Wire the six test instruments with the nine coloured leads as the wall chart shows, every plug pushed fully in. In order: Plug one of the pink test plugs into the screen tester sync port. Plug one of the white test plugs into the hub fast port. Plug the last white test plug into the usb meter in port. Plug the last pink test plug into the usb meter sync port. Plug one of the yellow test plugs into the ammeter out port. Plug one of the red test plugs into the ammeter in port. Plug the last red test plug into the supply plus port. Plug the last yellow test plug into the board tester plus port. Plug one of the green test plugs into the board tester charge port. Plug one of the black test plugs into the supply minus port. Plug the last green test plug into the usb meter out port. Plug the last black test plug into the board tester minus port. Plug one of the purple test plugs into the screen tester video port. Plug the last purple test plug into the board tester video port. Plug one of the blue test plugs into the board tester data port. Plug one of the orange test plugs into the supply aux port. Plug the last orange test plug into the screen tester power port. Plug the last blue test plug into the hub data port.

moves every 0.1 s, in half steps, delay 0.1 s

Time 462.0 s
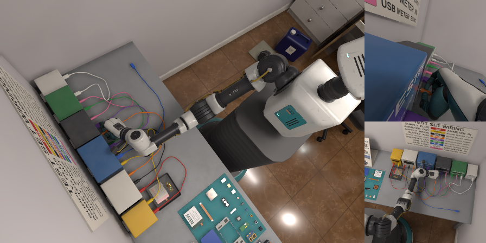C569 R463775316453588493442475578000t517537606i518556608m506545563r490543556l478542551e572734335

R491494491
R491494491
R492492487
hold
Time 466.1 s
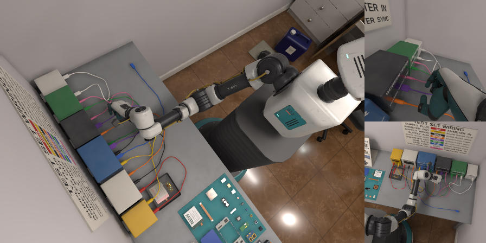C569 R473760331463591480452500588012t517528607i518566608m506544574r490540565l479539560e573739352

R533506598502538500500
R533508598502540500500
R533508598500540500500
R531508597500538500500
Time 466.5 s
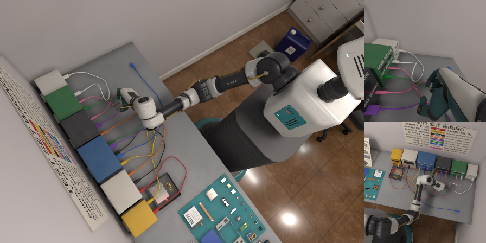C569 R479762351459591490476500597015t517526606i518568608m506544574r490540565l479539560e575740364

R531508597500538500500
R533508598500540500500
R531510597500540500500
R529514595502538498500
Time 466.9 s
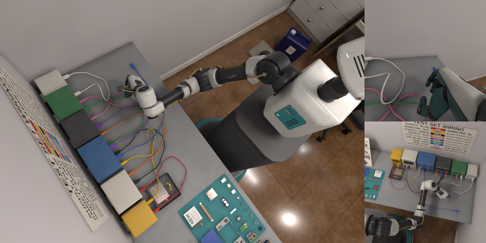C569 R485764371457590501503500600015t517526606i518568608m506544574r490540565l479539560e576738379

R527518593502538498500
R524522590500540500500
R520528588500540500500
R518532585500538500500
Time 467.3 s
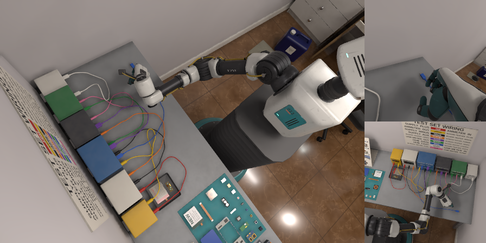C569 R490769390459590513529500596015t517526606i518568608m506544574r490540565l479539560e576733390

R517530577500534500500
R515524563500528500500
R510516542500520500500
hold
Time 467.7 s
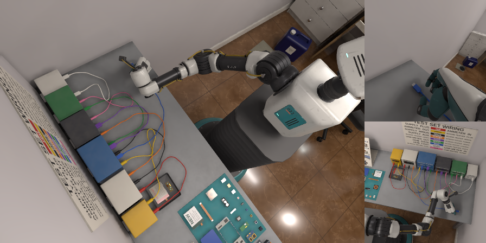C569 R493775406463590522551500586015t517526606i518568608m506544574r490540565l479539560e575730396

hold
hold
R502496500
hold
hold
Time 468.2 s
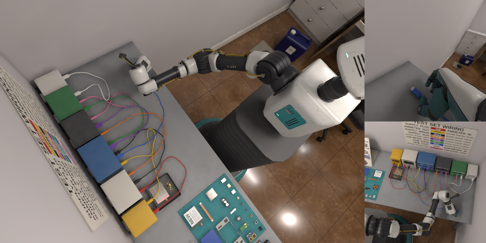C569 R493776409464590523555500584015t517526606i518568608m506544574r490540565l479539560e574729396

R493504503500514500500t500501500
R487510508500526498500
R483514508500534498500
R485516506502530500500
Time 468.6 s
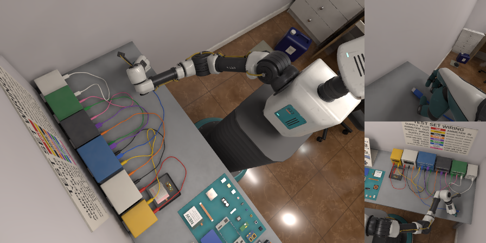C569 R492778410467591526562500579014t517526606i518568608m506544574r490540565l479539560e571730391

R492520503502520500500
R498520500
R504520501
R504518501
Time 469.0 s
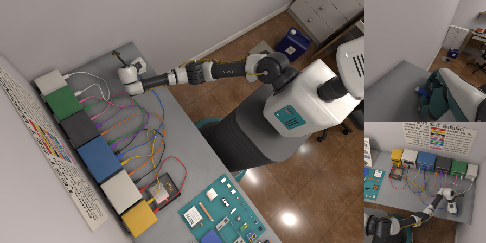C569 R490782411472591531573499569014t517527606i518568608m506544574r490540565l479539560e564728379

R504510499
R504504499
Ri499500500
Rt500504501i500495500
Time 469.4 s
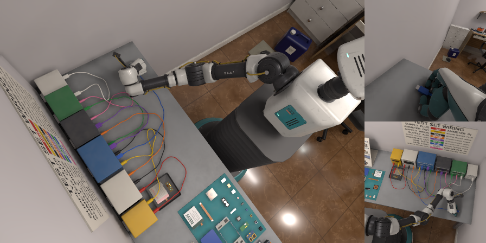C569 R490784411471590531572499569013t518527606i518567608m506544574r490540565l479539560e564729378

hold
hold
Rt499503500i500495500
hold
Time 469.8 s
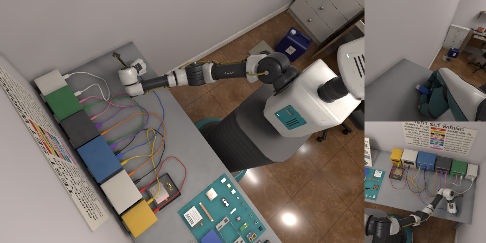C569 R490784411471590531572499569008t519530606i518563608m506544574r490540565l479539560e564729378

Rt499502500i501495500
Rt499499500i500500501
Rt500505497i501495497m500500499r500500499l500500499
Rt500513494i502489493m500500497r500500497l500500497
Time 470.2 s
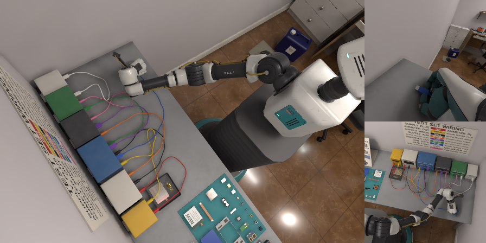C569 R490784411471590531572499569005t519531606i518560607m506544574r490540565l479539560e564729378

Rt501517492i503485491
Rm500500497r500500497l501500497
Rt501517492i503483491m500500497r500500497l501501498
Rt501517491m500500497l501501498
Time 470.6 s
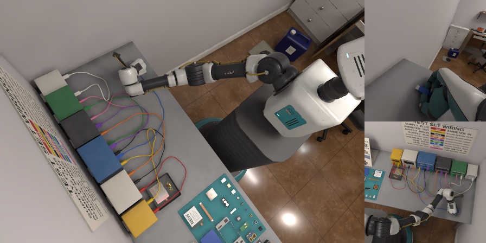C569 R490784411471590531572499569004t519533606i518560607m506544570r491540562l479539556e564729378

Ri503483490m500500497r500500497l500500498
hold
Rm500500497r499501497l500500498
R502492498500498500500
R501472494500494500500m500500497l500501498
